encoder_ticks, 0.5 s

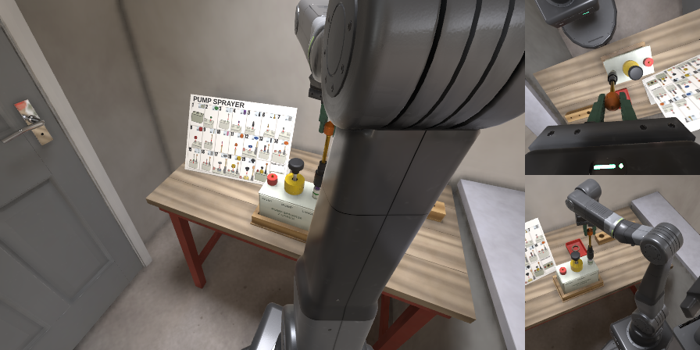R joints -23 11 79 0 90 -143, 451 95 365, 0 0 -100, 24 97 0, 25. Torso joints 366. Base. Camera -92 34 676, 69 30 -66, 40 -92 0
1786,2178,2942,2046,3071,422,25,366,0,0,2048

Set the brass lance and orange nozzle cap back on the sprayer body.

1785,2181,2951,2046,3059,423,0,366,0,0,2048
